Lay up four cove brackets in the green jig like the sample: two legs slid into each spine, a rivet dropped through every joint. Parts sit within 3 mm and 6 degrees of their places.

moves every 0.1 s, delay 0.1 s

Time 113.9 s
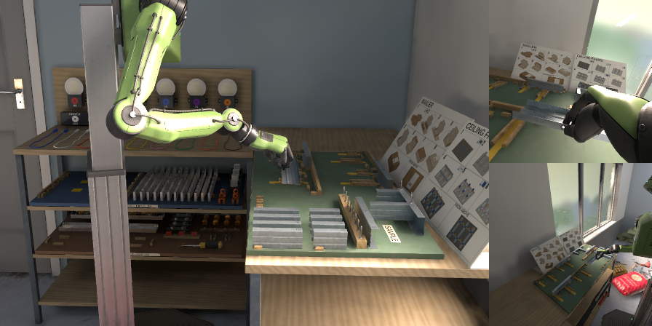C516 R526620632530588537595477479000t514540624i523550625m505552625r490543555e423576585

R498499497496497500500
R497498494492495499500
R495497492489492498500
R494496490487490498500
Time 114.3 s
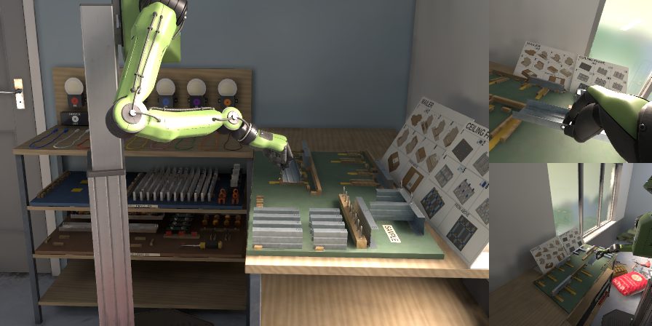C516 R525619630528590532596475485000t514540624i523550625m505552625r490543555e423575583

R493495489486489498500
R493495489485489498500
R494495489485489498500
R494495489485489499500
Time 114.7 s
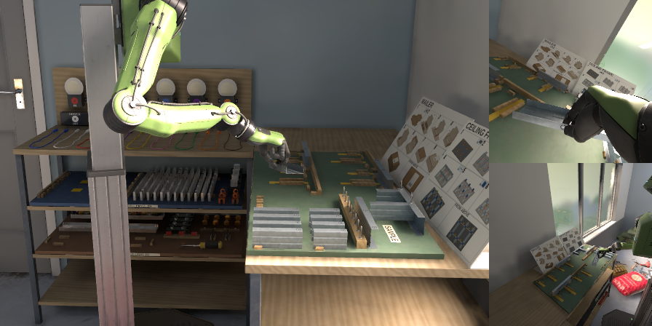C516 R522618624527595516596472507000t514540624i523550625m505552625r490543555e424569575

R494495489485488499500
R494494490485488499500
R494495490485488499500
R494495490485488499500
